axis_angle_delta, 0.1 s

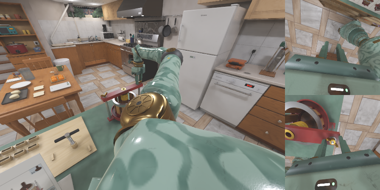R 131 -773 240, 0 0 -100, -42 -91 0, 40. L 376 263 350, -1 0 -100, -66 -75 0, 26. Base. Head -86 35. Camera 55 -88 595, 6 -82 -57, -100 -7 0

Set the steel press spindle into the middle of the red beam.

right position: 0.0 0.0 0.6; rotation: -0.05 -0.04 -1.00 0.3
base: 0.0 0.0 0.0
